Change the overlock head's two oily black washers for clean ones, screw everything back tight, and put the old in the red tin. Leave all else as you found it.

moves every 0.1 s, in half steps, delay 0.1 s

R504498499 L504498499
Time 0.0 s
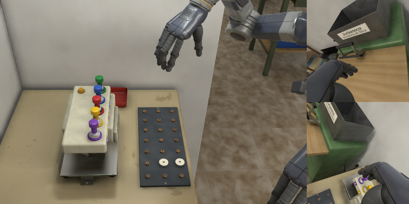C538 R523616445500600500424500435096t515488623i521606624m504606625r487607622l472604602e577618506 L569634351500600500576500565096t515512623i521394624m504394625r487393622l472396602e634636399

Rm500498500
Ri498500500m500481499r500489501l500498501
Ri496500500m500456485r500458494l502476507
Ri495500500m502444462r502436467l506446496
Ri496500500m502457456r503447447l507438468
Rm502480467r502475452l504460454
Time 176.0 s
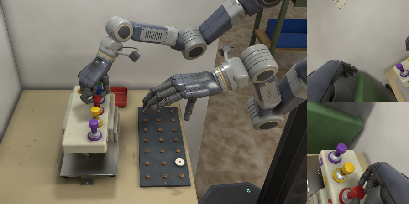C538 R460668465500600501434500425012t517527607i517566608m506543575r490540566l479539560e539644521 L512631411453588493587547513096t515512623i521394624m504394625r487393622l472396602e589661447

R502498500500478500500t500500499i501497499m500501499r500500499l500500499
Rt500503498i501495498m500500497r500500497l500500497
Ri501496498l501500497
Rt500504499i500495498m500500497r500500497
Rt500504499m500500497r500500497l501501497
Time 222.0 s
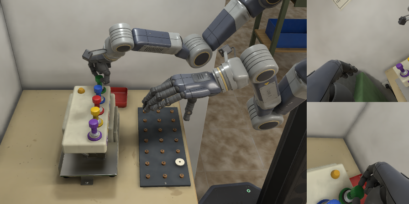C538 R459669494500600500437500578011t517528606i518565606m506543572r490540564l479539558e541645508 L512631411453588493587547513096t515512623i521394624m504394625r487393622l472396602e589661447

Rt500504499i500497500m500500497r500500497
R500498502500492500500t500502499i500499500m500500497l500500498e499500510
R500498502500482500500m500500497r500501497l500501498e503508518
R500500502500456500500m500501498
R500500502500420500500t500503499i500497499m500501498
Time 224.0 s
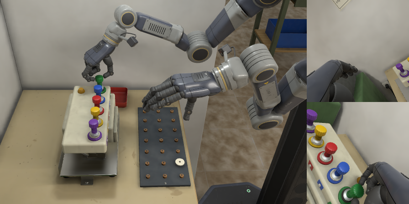C538 R458669495500600500409500458018t518524607i517569607m506545564r490542558l478541552e547653527 L512631411453588493587547513096t515512623i521394624m504394625r487393622l472396602e589661447

R502498498502608500500t499500500m500500506r500500504l500500504e489490459
R502498498502610500500t500505500i500496501m500499506r500499505l500500505
R502498498502610500500
R504498498502590500500i500495501
R504498500502558500500t500501499i500500499
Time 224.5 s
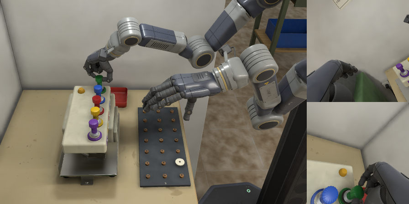C538 R458669494500600500418500557014t517526607i517567608m506544573r490540565l479539559e544649514 L512631411453588493587547513096t515512623i521394624m504394625r487393622l472396602e589661447

R502498502t500503498i500499498m500500498r500500498l500501498
R502498502500492500500t501505497i501497497m500500497r500500497l501500497
R502498502500458500500
R500498502500420498500t501506498i501495499m500500497r500500497l501501498
R500498502500398498500m500500497r500500497l501500498
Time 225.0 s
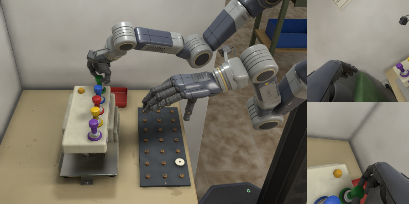C538 R459669494500600500420500560011t518528606i518565606m507544571r491540563l479539557e545650515 L512631411453588493587547513096t515512623i521394624m504394625r487393622l472396602e589661447

R500498502500392500500m500500497l500500498e524524558
R500500502500390502500t499506498m500500497r500500497l500500498
R500500500498390500500m500500497l500500498
R500500500498390500500i501495498m500500497r499500497l500501498
R500500500498390500500
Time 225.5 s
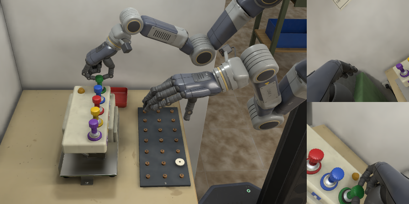C538 R458669494500600500408500462011t518528606i518565607m507544566r491540560l479540553e546652528 L512631411453588493587547513096t515512623i521394624m504394625r487393622l472396602e589661447

R500500500498408500500t500503499i500497499r500500499
R500498500498442500500t501500500i499500500m500500502r501500501l500499501
Rt500498500i500502500m500500502
R502498502500506500500t499497500i500503500
R504500500500540500500t498496501i500503500
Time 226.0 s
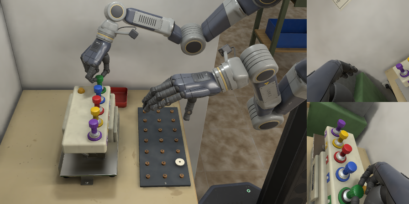C538 R458669494499600500442499419013t519527606i518566607m507544567r491540559l479539553e541646531 L512631411453588493587547513096t515512623i521394624m504394625r487393622l472396602e589661447

R504500500500578500500t499497500
R506500500500600500500m500500502r499500502l501500502
R504498500500608500500i500501500m500500504
R504498498500610500500m500500505l500500502
R502498498502610500500m500500505r500500502l500500502
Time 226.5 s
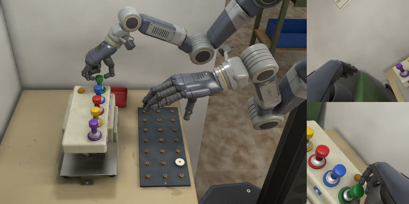C538 R458669495500600499401500488017t517524606i517569607m507544570r490540561l479539555e549654523 L512631411453588493587547513096t515512623i521394624m504394625r487393622l472396602e589661447

R502498498502608500500t500505500i500496501m500500504r500500505l500500504
R504498500502608500500
R504498500502592500500i500495500
R504496498502558500500t500500499i500500499
Rt500502499i500498499m500500498r500501498l500500499
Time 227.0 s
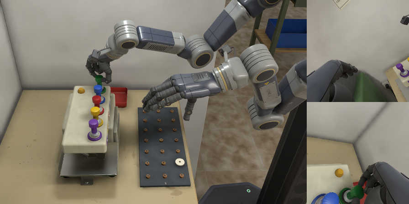C538 R459669494499600500431499572013t517527607i517565608m507544574r490540566l479539559e542646510 L512631411453588493587547513096t515512623i521394624m504394625r487393622l472396602e589661447

R502498502500494498500t501504498i501496498m500500497r500500497l500500497
R500500502500458498500t500503499i500497499l501500497
R500500502500420500500m500500497r500500497e528534550
R502498502500398500500i500498500m500500497r500500497l501501498
R502500504500392500500t500504499i501497499m500500497l500500498
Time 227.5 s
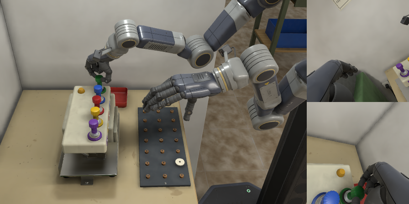C538 R458669494500600500414500551011t518527606i518565607m507544571r490540563l479539556e545650515 L512631411453588493587547513096t515512623i521394624m504394625r487393622l472396602e589661447

R500500502500390500500i501496499m500500497r500500497l500500498
R500500502500390500500i501495499m500500497l500500498
R500500502498390500500t499505498i500495498m500500497r500501497l500501498
R500500502498390500500i501494498m500500497l500501498
R500498502498410500500t499502499i500497499m500500499r500500499l500500499
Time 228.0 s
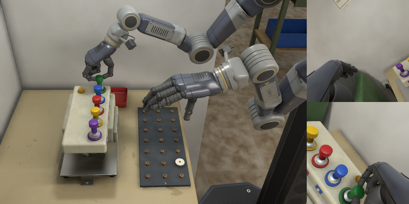C538 R458669494500600501412500452010t518529606i518565607m507544566r490540559l479540553e546651528 L512631411453588493587547513096t515512623i521394624m504394625r487393622l472396602e589661447

R500498502498442500500t500499500i501500500m500500502r500499501l500499501
Rt500498500i500502500
R500498502498506500500t499497500i500503500
R502500502500542500500t499496500i499503500r500500501
R504500500500578500500
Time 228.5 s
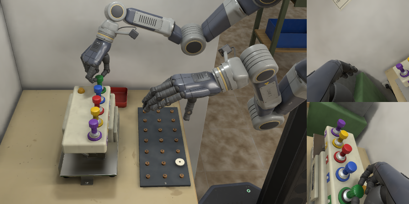C538 R458669495499600500437499423014t518526606i518567608m507544567r491540559l479539554e543648530 L512631411453588493587547513096t515512623i521394624m504394625r487393622l472396602e589661447

R506498498500600500500i500502500m500500502r500500502l500500502
R504498498500608500500i500501500m500500504l500500503
R504498498500610500500t499500500m500500505r500500502l500500503
R504498498502610500500m500500504r500500502l501500504
R502498500502608500500t500505500i500495500m500500503r499501505e472476452
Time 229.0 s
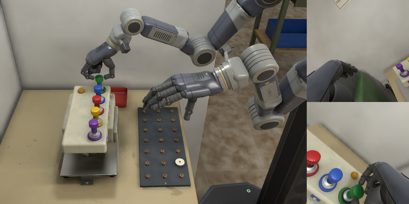C538 R459669494500600500400500509018t517524606i517570608m507544572r491540562l478539557e548653520 L512631411453588493587547513096t515512623i521394624m504394625r487393622l472396602e589661447

R502498500502608500500
R504498500502590500500l500500501
R504496498502558500500t500499500i500500499
R502498500502530500500t500502499i500498499m500500499r500500499l500500499
Rt501504498i501496498m500500497r500500497l500500497
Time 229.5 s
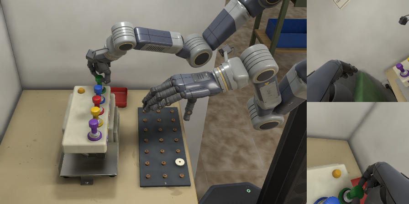C538 R459669494499600501433499575013t517526607i517565608m507544574r490540566l479539559e541646510 L512631411453588493587547513096t515512623i521394624m504394625r487393622l472396602e589661447

Rl501500497
Rt501506498i501494498m500500497r500500497
Rm500500497r500500497l501501498
Rt500506498m500500497l501500498
Rm500500497r500500497l500500498
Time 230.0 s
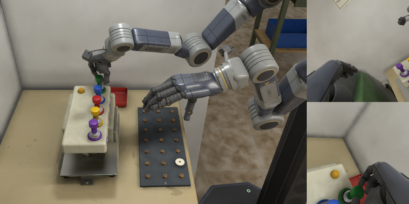C538 R459669494499600501437499578011t517528606i518565607m507544569r490540562l479540556e541645510 L512631411453588493587547513096t515512623i521394624m504394625r487393622l472396602e589661447

R502500502498490500500m500500497r500501497l500500498
R500500502498472500500
R500500502500438500500m500500497r500501497l500501498
R500500502500406500500
R500500502500394500500
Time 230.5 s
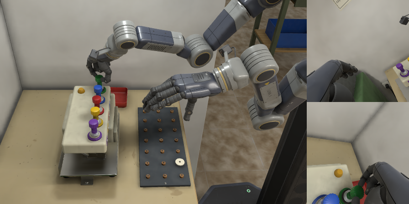C538 R459669494500600500414500551011t518528607i518565607m507544565r490541558l478540553e546651517 L512631411453588493587547513096t515512623i521394624m504394625r487393622l472396602e589661447

R500500500500390500500m500501498r500501499l500501499
R500500500500390500500e502504552
R500500500500390500500
R500500500500390500500r500501499
R500500500498396500500t499504498i501495498
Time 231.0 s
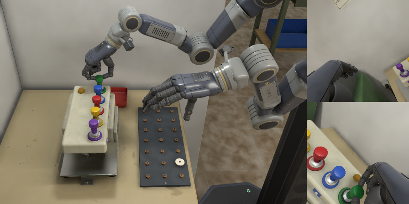C538 R458669494500600501412500452011t518528607i518565607m507545563r490542557l478541552e545650529 L512631411453588493587547513096t515512623i521394624m504394625r487393622l472396602e589661447

R502500500498426500500t499501499i500498499
R502500500498460500500t500499500i500501500r500499500
R502500500498492500500t500497500i500502500
R502498500500522500500t499496501i499504500
R504500502500560500500t499496500
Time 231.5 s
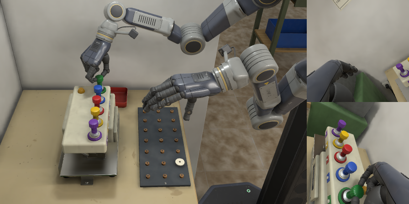C538 R458669494499600499442499418013t519527606i518566607m507545563r490542556l478542551e540646532 L512631411453588493587547513096t515512623i521394624m504394625r487393622l472396602e589661447

R504500500500592500500t499498500
R506498498500606500500i500501500m500499505r500499502l501498502
R504496498500610500500i500501500m500498507r500499506l501497503
R504498498502610500500m500498508l500498506
R504498498502608500500t500504500i500496501m500500508r500500508l500499507
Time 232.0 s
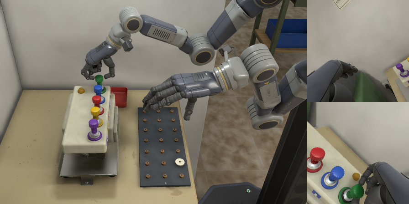C538 R458669495500600499401500488018t517523607i517569607m507543567r490541559l479540553e548653525 L512631411453588493587547513096t515512623i521394624m504394625r487393622l472396602e589661447

R502498498502608500500t500505500i500495500
R502498500502604500500t500505500
R504496500502576500500t500499500i500499500
R502496500502540500500t500501499i500498499m500500499r500500499l500501499
R502498500502506500500t501503498i501496498m500500497r500500497l501500497
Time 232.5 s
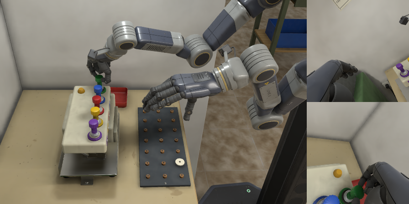C538 R459669494499600500433499575013t517526607i517566608m507543574r490541566l478539560e541645510 L512631411453588493587547513096t515512623i521394624m504394625r487393622l472396602e589661447

R502500500500478500500t501506498i501495498
R502500502500440498500t501504498i501497498m500500497r500500497l501501497
R500498502500406498500t500504499i501495499m500500497r500500497l501501497e530536558
R500500502500392500500i500496499m500500497
R500500502500390500500i500495499m500500497r499500497l500500498
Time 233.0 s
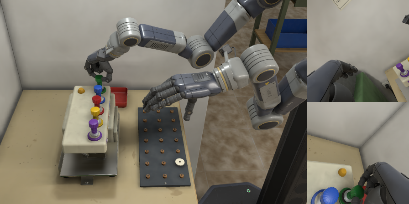C538 R458669494500600500405500533011t518527606i518565607m507543570r491541562l479540556e547652520 L512631411453588493587547513096t515512623i521394624m504394625r487393622l472396602e589661447

R500500500500390500500t499505498m500500497r499500497l500500498
R500500500498392500500i501494498m500500497l500500498
R500500500498392500500i501493497m500500497r500501497l500501498
R500500500498396500500t499504498i501495498
R502500500498424500500t500501499i501498499m500500501r500500501l500500501
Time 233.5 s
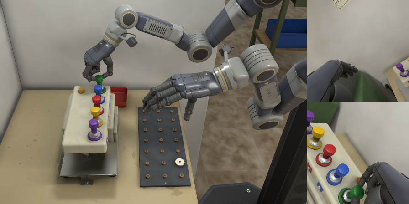C538 R458668494500600500418500443011t518528607i518565608m507543566r490541559l479540553e545651529 L512631411453588493587547513096t515512623i521394624m504394625r487393622l472396602e589661447

R502500502498460500500t500499500i500501500
R502498502500492500500t500497500i500502500
R502498500500522500500t499496501i499503500
R504500500500560500500t499496500i499503500
R504500500500592500500t499498500
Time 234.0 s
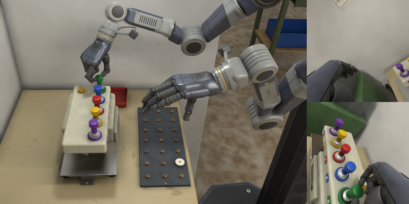C538 R458669494500600500437500422015t518525607i518567608m507543567r490541559l478540554e541647531 L512631411453588493587547513096t515512623i521394624m504394625r487393622l472396602e589661447

R506498500500606500500i500502500m500500504r500500502l501499502
R504496498500610500500m500500505r500500504l501499504
R502498498500610500500m500500506r500500504
R502500498502608500500t500505500i500496500m499500505r500500505l500500504
R502498500502610500500i500495500
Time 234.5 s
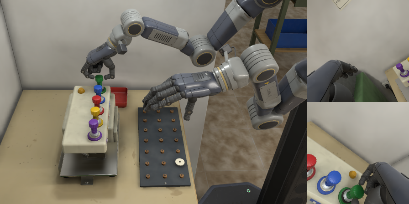C538 R458669494500600499402500519018t517523607i517570608m507543572r490540563l479539557e547652519 L512631411453588493587547513096t515512623i521394624m504394625r487393622l472396602e589661447

R504496500502604500500t500505500e460454447
R504496498502574500500t500500499i500500499
R502496500502540500500t500501499i500498499m500500498r500500498l500500499
R502498502502508500500t501504498i501496498m501500497r500500497l501500497
R502498500502478500500i501495498
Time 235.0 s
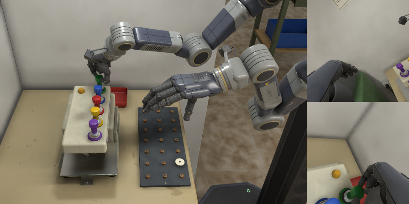C538 R459668494500600500435500576013t517526606i517566607m506543574r490540566l478539559e541645511 L512631411453588493587547513096t515512623i521394624m504394625r487393622l472396602e590661447

R502500502500438500500t501507498i501494498m500500497r500500497
R500500502500406498500m500500497r500500497l501500498
R500500502500394498500m500500497l501500498
R500500502500390500500m500500497r500500497l500500498
R500500500498390500500m500500497l500500498
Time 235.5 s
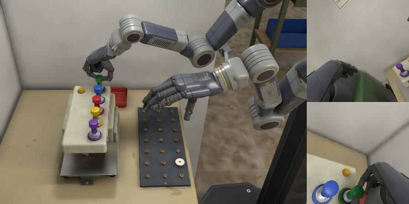C538 R458668494500600501403500523011t518527607i518565607m506543569r490540561l479539555e547652520 L512631411453588493587547513096t515512623i521394624m504394625r487393622l472396602e589661447

R500500500498390500500m500500497r500500497l500500498
R500500500500390500500
R500500500498396502500t499504498i501495498m500500498
R502500500498426500500t499501499i500498499m500500501r500500501
R502500502498460500500t500499500i500501500l500500501
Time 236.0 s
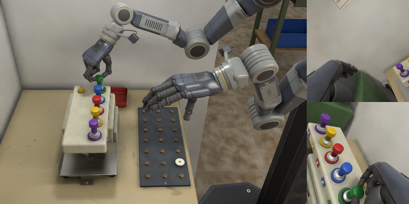C538 R458668494499600500430500428011t518528607i518565607m506543565r490540558l479539553e543648530 L512631411453588493587547513096t515512623i521394624m504394625r487393622l472396602e589661447

R502500502498492500500t500497500i500502500
R502498500500522500500t500496501i500503500
R504500500500562500500t499496500i499503500
R504500500500594500500t499498500
R504498500500606500500m500500504r500500502l500500502
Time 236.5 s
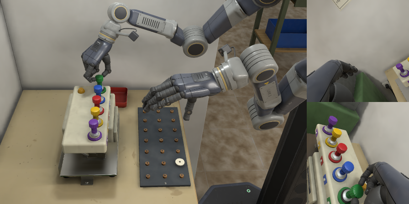C538 R458669495500600500420499440017t518524607i517568607m506543567r490540559l479539554e546651529 L512631411453588493587547513096t515512623i521394624m504394625r487393622l472396602e589661447

R504496498500608500500i500501500m500500505l500500503e512514469
R504498498502608500500m500500506l500500503
R502498500502610500500t500505500i500496501m500501505r500500505l500500504
R502496500502610500500
R504496498502604500500i501495500
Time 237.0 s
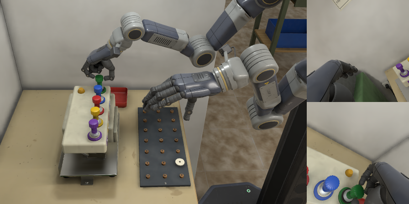C538 R458669495500600500408500539015t517525607i517568608m506543574r491540564l478539558e545650517 L512631411453588493587547513096t515512623i521394624m504394625r487393622l472396602e589661447

R504496498502574502500t500500499i500499499
R502498500502542500500t500502498i500498498m500500498r499501499l501500499
R502498502500518498500t501504498i501496498m500500497r500500497l501500497
R502498500t501505498i501496498
Rt501506498i501494498m500500497r500500497
